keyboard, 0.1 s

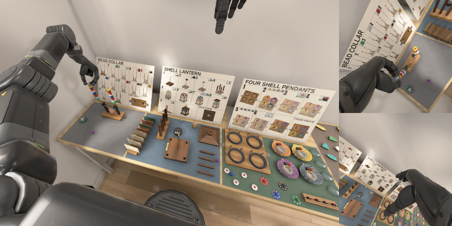R 115 78 347, 0 100 0, 25 0 97, 96, tips 15 -12 123, 21 106 124, 4 106 125, -13 107 122, -28 104 102. L -431 401 553, -32 86 -39, -55 -50 -66, 17, tips 15 -31 125, 24 -63 125, 6 -63 125, -10 -40 62, -22 -39 57. Base. Head 15 49. Camera 657, 0 76 65, 100 0 0

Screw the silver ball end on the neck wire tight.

L> a1 q12
